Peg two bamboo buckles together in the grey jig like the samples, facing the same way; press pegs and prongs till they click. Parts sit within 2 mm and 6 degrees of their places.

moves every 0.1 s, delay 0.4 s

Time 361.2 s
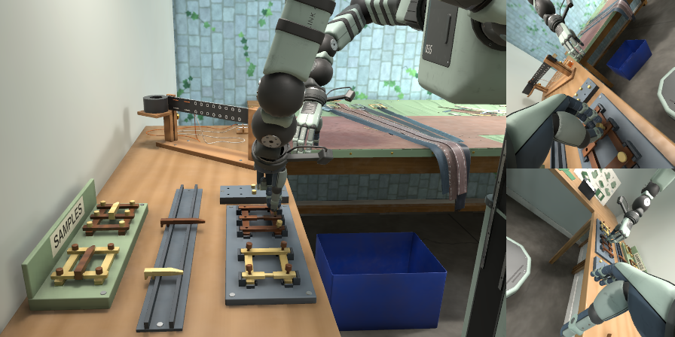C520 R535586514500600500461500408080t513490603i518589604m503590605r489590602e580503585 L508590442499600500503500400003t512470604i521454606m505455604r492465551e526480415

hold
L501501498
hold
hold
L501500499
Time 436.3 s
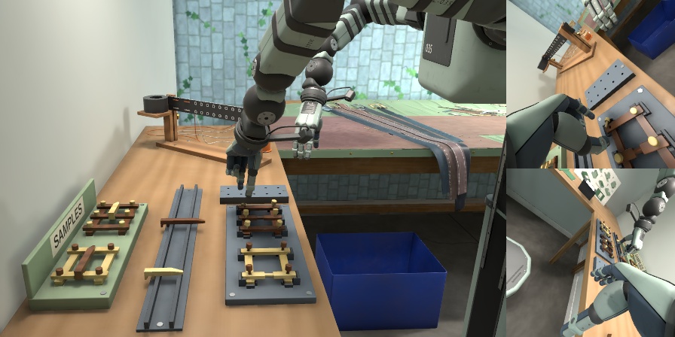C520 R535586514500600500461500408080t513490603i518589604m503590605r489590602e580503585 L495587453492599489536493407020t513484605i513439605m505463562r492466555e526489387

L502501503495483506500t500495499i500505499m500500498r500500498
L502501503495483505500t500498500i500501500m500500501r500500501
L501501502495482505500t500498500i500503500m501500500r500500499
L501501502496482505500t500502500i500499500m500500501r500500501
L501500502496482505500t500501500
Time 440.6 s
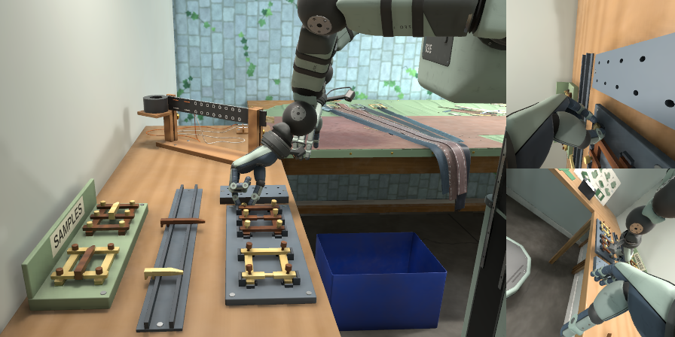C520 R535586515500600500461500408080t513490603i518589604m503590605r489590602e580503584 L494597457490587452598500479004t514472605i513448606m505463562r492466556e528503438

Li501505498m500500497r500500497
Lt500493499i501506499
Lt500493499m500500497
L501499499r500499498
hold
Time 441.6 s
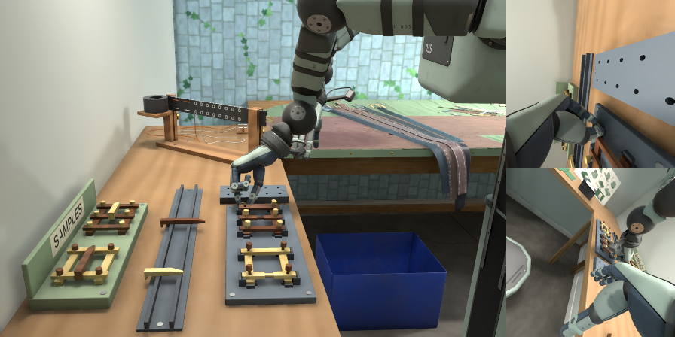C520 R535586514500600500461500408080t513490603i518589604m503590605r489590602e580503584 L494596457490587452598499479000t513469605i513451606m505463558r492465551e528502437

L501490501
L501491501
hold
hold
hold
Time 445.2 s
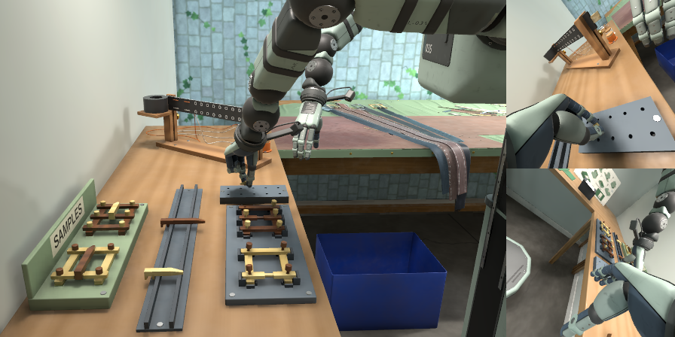C520 R535586514500600500461500408080t513490603i518589604m503590605r489590602e580503585 L495594478508600505554500416000t514469605i513451606m505463558r492465551e521499404

L502506500
L501503500
hold
L501500499
hold
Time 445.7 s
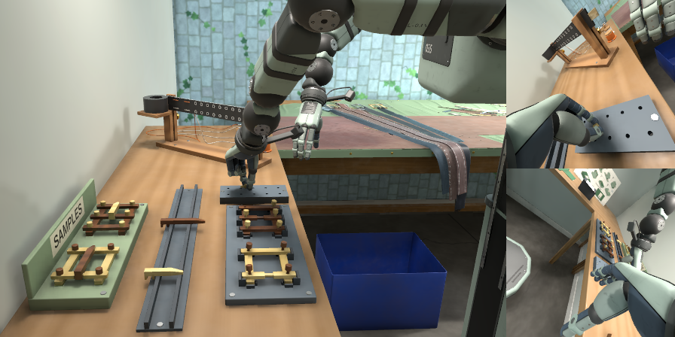C520 R535586514500600500461500408080t513490603i518589604m503590605r489590602e580503585 L496596479508600505554500416000t513469605i513451606m505463558r492465551e521501405

hold
hold
L501500499501501500500t500497499i500503499
L501500499501501499500t500499500i500501500
L501500499501500498500t500501500i500499500
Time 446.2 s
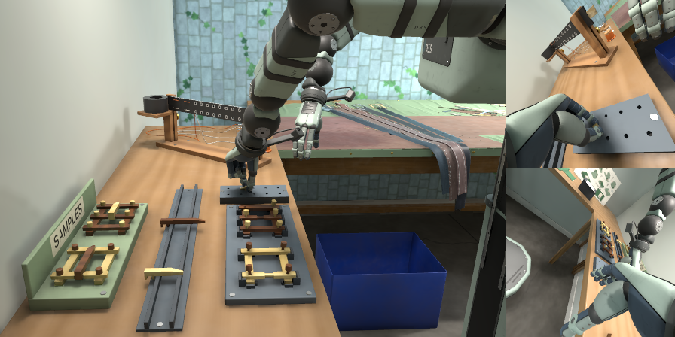C520 R535586514500600500461500408080t513490603i518589604m503590605r489590602e580503585 L496597479508600505554500416000t512469605i513451606m505463557r492465551e521501405

hold
L501500499t500501500i500498500
Li500498500
L501499499t500504500i499494500
Lt500509499i499490499m500500502r500501502
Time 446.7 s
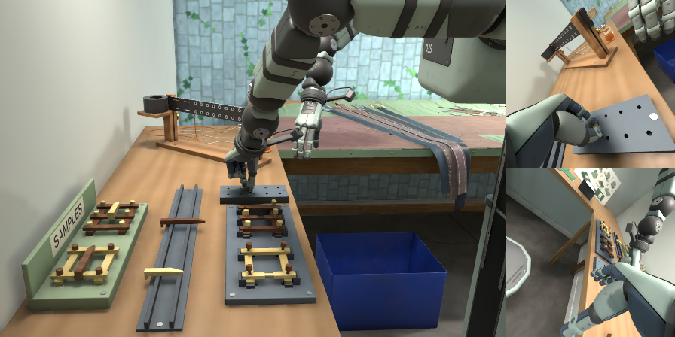C520 R535586514500600500461500408080t513490603i518589604m503590605r489590602e580503585 L496597479510599506554500416001t512471605i513451606m505463557r492465551e521502405

L501497499t500511499i499489499r500501503
L501495499t501506500i500495500r500501503
L501491499t500502500i500499500m500500502r500500502
L501486499
L501482499t500499500m500500502r500500501
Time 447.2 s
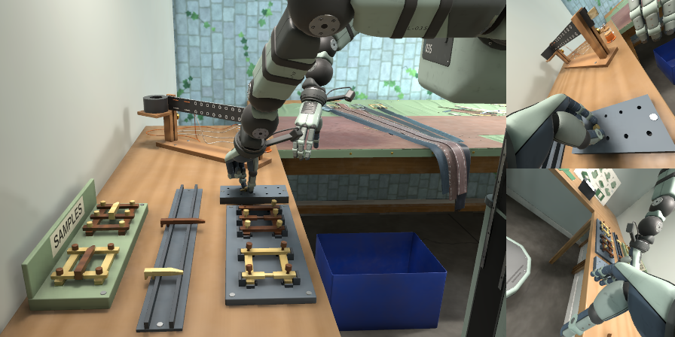C520 R535586514500600500461500408080t513490603i518589604m503590605r489590602e580503585 L496597479510599506554500416008t512475605i513446606m505463558r492465552e521502405

L501482499i500501500m500500502
L501485499
L501490499
L501494499
hold
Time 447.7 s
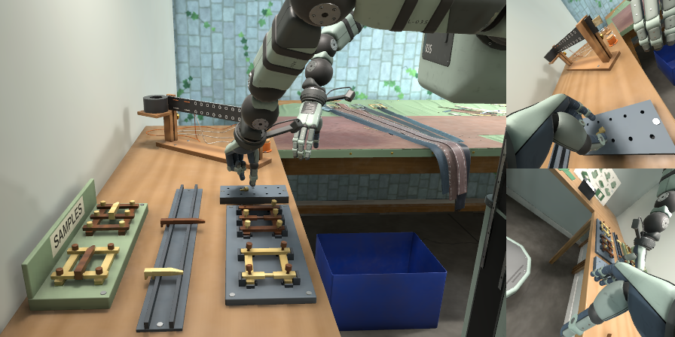C520 R535586514500600500461500408080t513490603i518589604m503590605r489590602e580503585 L496592479510599506554500416016t512480604i513441605m505463561r492466555e522497404

hold
hold
Lt500501500i500499500
Lt500506501i499492501
Lt500517501i499482501
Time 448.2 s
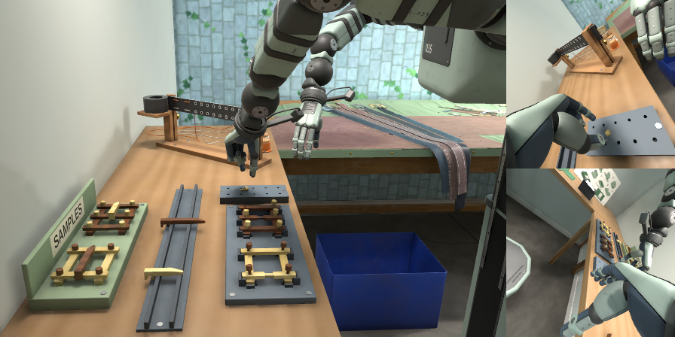C520 R535586514500600500461500408080t513490603i518589604m503590605r489590602e580503585 L496587479510599506554500416015t512480604i513441605m505463562r492466555e522494403

Lt500525500i500476499
Lt501524498i501478497
Lt500516497
Lt500507498
hold
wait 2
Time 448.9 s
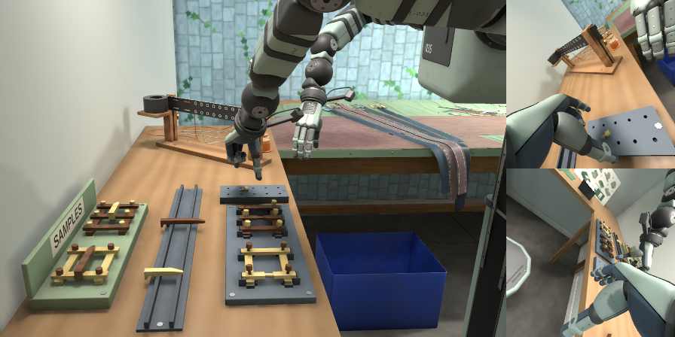C520 R535586514500600500461500408080t513490603i518589604m503590605r489590602e580503585 L496587479510599506554500416055t513506605i513414605m505463562r492466555e522494403

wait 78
Lt500494502i499507502
L501499499500500501500t500491500i499510499
L501499499499500503500t500489495i500513494
L501500499496501507500t500488489i500511489
L502501500494501510500t500489487i500509488
L502501500492501513500t501491491i501509493
L502502499491501514500t501491495i501509497
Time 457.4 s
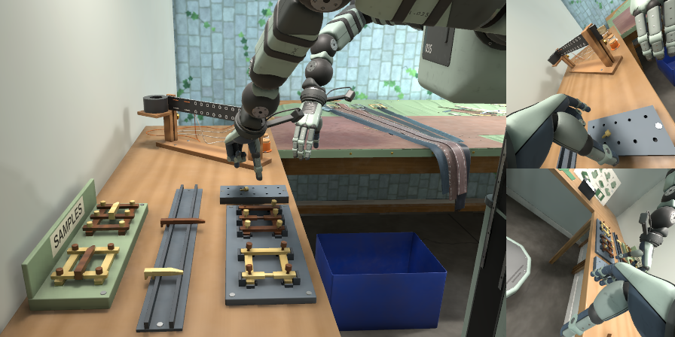C520 R535586514500600500461500408080t513490603i518589604m503590605r489590602e580503585 L496587479509599506554500416049t512503604i512420604m505463562r492466555e522494403

L501502499491502515500t501490498i501510499
L501502499492502515500t501490499i501510500
L502502499491501515500t501490500i501505500
L502502499491501514500i501505500
L502502500491501515500
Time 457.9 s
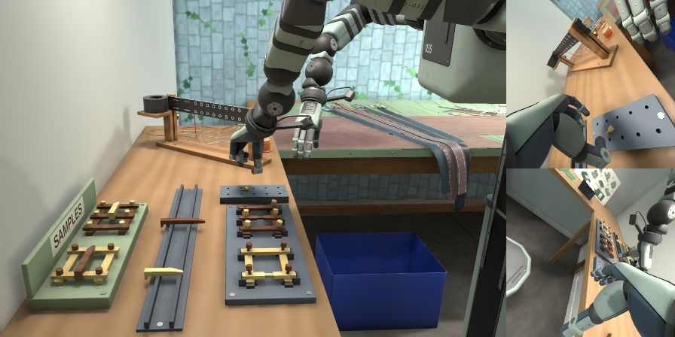C520 R535586515500600500461500408080t513490603i518589604m503590605r489590602e580503585 L495588478488599493552501415025t513487591i513436592m505463562r492466555e523490410

L502502499491501515500t499506499i500503499
L502505499492501514500t500505500i500501500
L501508499492501513500t500501500i500501500
L501512499493501511500t500497500
L501514499495501509500t500495500
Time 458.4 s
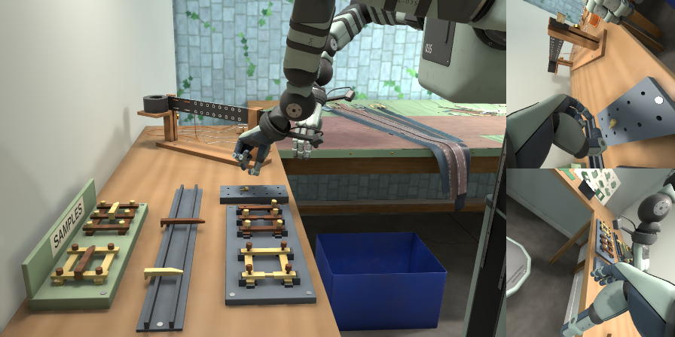C520 R535586514500600500461500408080t513490603i518589604m503590605r489590602e580503584 L495589478462590479550501413009t515476591i515445592m505463562r492466555e524489422

L501512499497501505500t500499499i500502499
L501508499499500503500t500498499i500504499m500500498r500500498
L501504499t500499500i500500501m500500501r500500501
L502502499500500500500t500499500i500501500m500500501r500500501
Lt500499501i499498501r500500501
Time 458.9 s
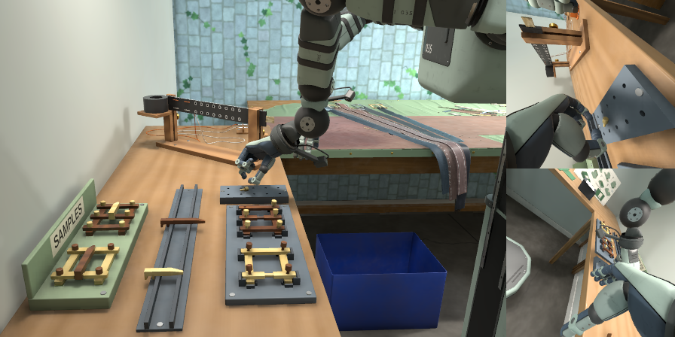C520 R535586515500600500461500408080t513490603i518589604m503590605r489590602e580503584 L494594478444577470548500412009t514477591i515446591m505463562r492466555e527496433

L501499499i500499500
hold
hold
hold
L501500499
L501501499
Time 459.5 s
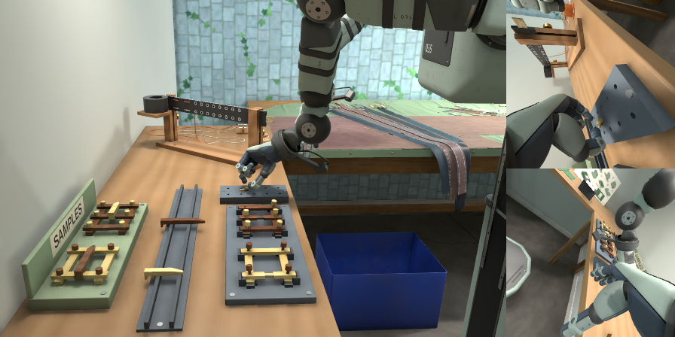C520 R535586514500600500461500408080t513490603i518589604m503590605r489590602e580503584 L494596478443576469548500412007t514475591i515447592m505463563r492466556e527498435

L501503498
L501505498
L501505499
L501505499
L501504499
L501502499
L501501499
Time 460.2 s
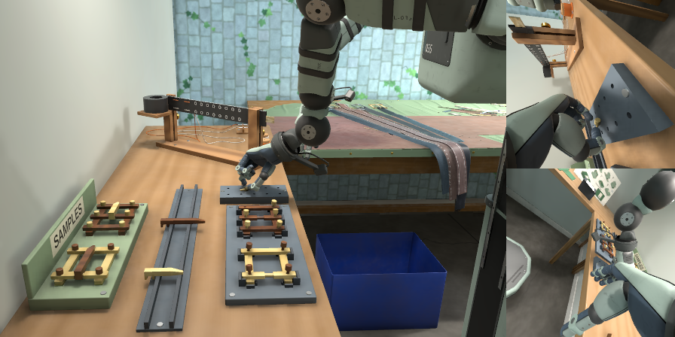C520 R535586514500600500461500408080t513490603i518589604m503590605r489590602e580503584 L494598477443576469548500412007t514475591i515447592m505463563r492466556e527499435

hold
Lt501500500
hold
hold
L501500499
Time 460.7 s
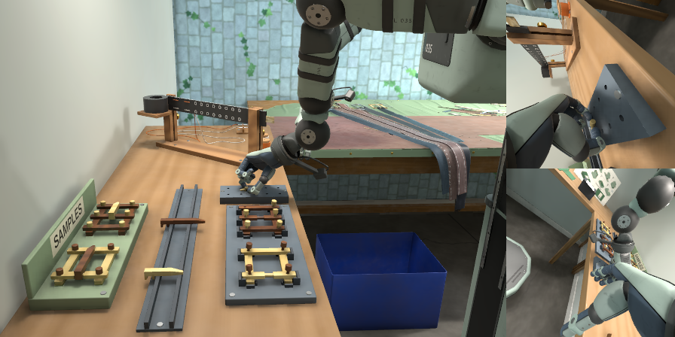C520 R535586514500600500461500408080t513490603i518589604m503590605r489590602e580503584 L494599478443576469548500412007t514475591i515447592m505463563r492466556e527501436

hold
hold
Lt502500500
hold
hold
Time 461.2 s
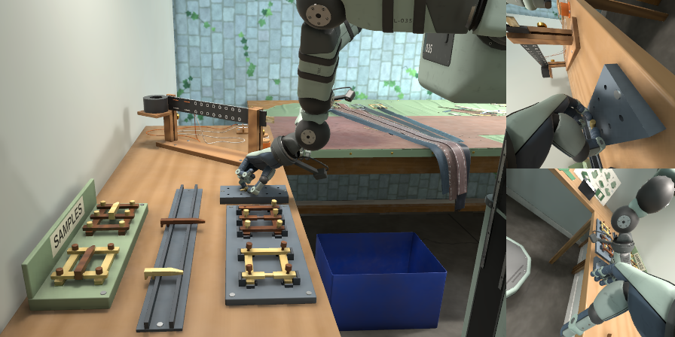C520 R535586514500600500461500408080t513490603i518589604m503590605r489590602e580503584 L494599478443576470548500412007t514475591i515447591m505463563r492466556e527501436

Li499499501
hold
Li499499500
hold
hold
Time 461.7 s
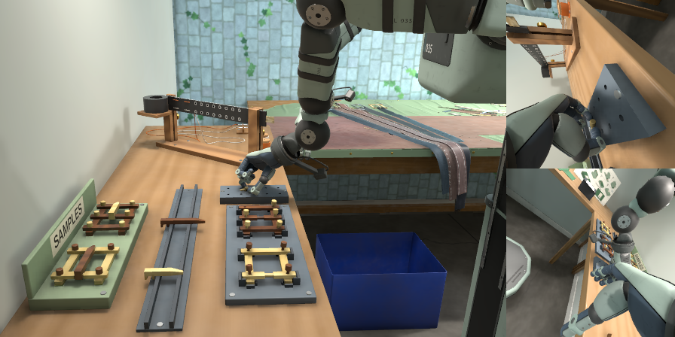C520 R535586514500600500461500408080t513490603i518589604m503590605r489590602e580503584 L494599478443576469548500412007t514475590i515447591m505463563r492466556e527501436

L501500499499500500500t500498500i500504500
L501500499499501500500t500496500i500505500
L501500499499502499500i501505500
Li501505500
Li501505500
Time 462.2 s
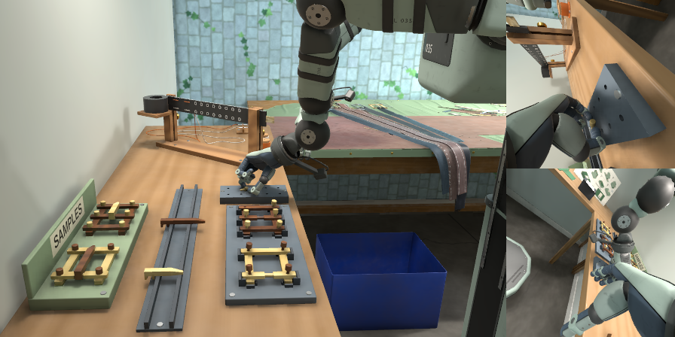C520 R535586514500600500461500408080t513490603i518589604m503590605r489590602e580503584 L494599478443576469548500412008t515475590i515446592m505463563r492466556e527501436

Lt500498500i500505500
Lt500501499i500501499
Lt500499498i500502498m500500498r500500498
Lm500500497
L501498499t501497499i501503499r500500497
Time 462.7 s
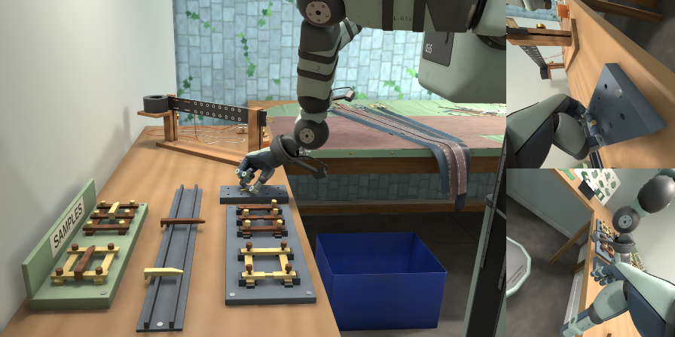C520 R535586515500600500461500408080t513490603i518589604m503590605r489590602e580503584 L494599478443576469546499411001t515471590i515451592m505463563r492466556e527500436

L502494499m500500497
L501488499i500502500r500500498
L500483499t500498500m500500497r500499498
L500480499
L501479500m500500499
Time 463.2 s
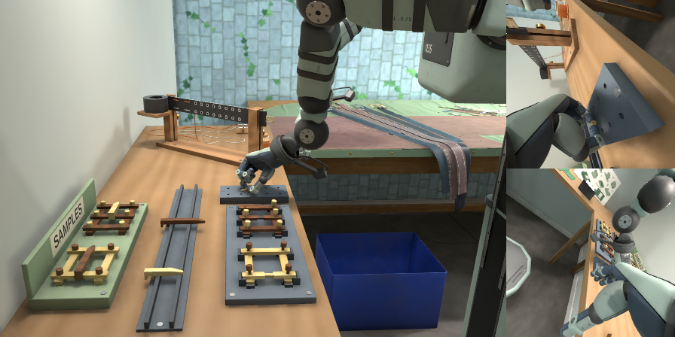C520 R535586514500600500461500408080t513490603i518589604m503590605r489590602e580503584 L494599477443576469546498411001t514471589i516452591m505463560r492466553e527500436

L501480499501500499500t500497499i500503499
L500483499503500496500
L498489497505499491500
L497494497507499487500
L496496497509499485500
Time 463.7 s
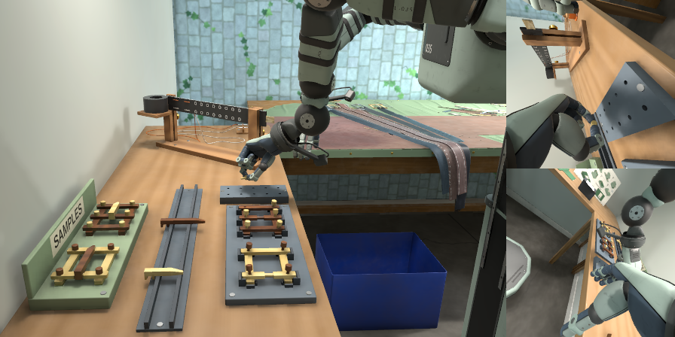C520 R535586514500600500461500408080t513490603i518589604m503590605r489590602e580503584 L494591477443576469546499411001t515471590i515453592m505463557r492465551e527493434

L495497497510499485500
L496498497510499484500
L496498497510499484500
L496499497510499484500
L496499497510500485500
